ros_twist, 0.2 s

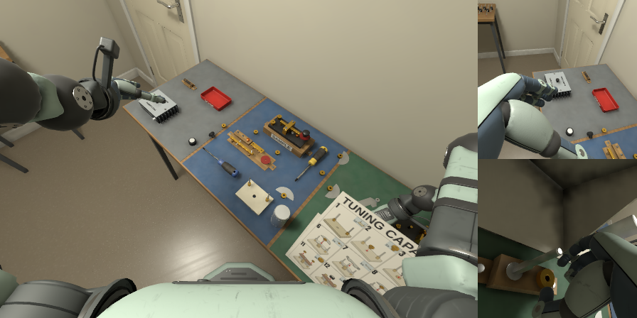R 295 -415 33, 1 0 -100, -27 96 -1, 19, tips 14 17 91, 14 61 91, 6 36 63, -9 34 56. L 485 197 433, 51 -58 -63, -62 -76 19, 81, tips 13 10 103, 18 -89 104, 3 -89 105, -11 -90 102. Base. Head 0 58. Camera 123 -1 747, 53 0 -85, 0 -100 0

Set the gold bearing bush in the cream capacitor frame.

right_twist: {linear: {x: 0.000, y: -0.002, z: -0.049}, angular: {x: 0.00, y: 0.00, z: 0.00}}
right_gripper: {position: 0.020}
right_thumb: {thumb_x: 0.000, thumb_y: 0.000, thumb_z: 0.000}
right_index: {index_x: 0.000, index_y: 0.000, index_z: 0.000}
right_middle: {middle_x: 0.000, middle_y: 0.000, middle_z: 0.000}
right_ring: {ring_x: 0.000, ring_y: 0.000, ring_z: 0.000}
left_twist: {linear: {x: 0.000, y: 0.000, z: 0.000}, angular: {x: 0.00, y: 0.00, z: 0.00}}
left_gripper: {position: 0.081}
left_thumb: {thumb_x: 0.000, thumb_y: 0.000, thumb_z: 0.000}
left_index: {index_x: 0.000, index_y: 0.000, index_z: 0.000}
left_middle: {middle_x: 0.000, middle_y: 0.000, middle_z: 0.000}
left_ring: {ring_x: 0.000, ring_y: 0.000, ring_z: 0.000}
cmd_vel: {linear: {x: 0.000, y: 0.000}, angular: {z: 0.00}}
head: {pan: 0.00, tilt: 0.00}
